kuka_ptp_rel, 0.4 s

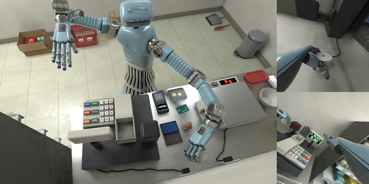R joints 108 76 -42 97 -77 77 -162, 515 -102 417, 11 9 -99, 77 62 14, 54, tips 57 141 60, 29 204 87, 5 218 91, -20 206 87, -45 176 77. L joints 23 81 22 60 86 -62 -74, 545 680 163, 26 58 -77, -91 42 2, 66, tips 17 -50 128, 25 -132 127, 6 -133 127, -12 -130 122, -28 -131 106. Torso joints 331. Camera 830 486 1055, -42 -25 -87, -52 85 1

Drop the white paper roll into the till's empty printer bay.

R: GRIP(53.7)
L: PTP_REL {A1 8.64, A2 9.18, A3 -11.43, A4 12.91, A5 -10.38, A6 -3.20, A7 29.64}
L: GRIP(51.1)
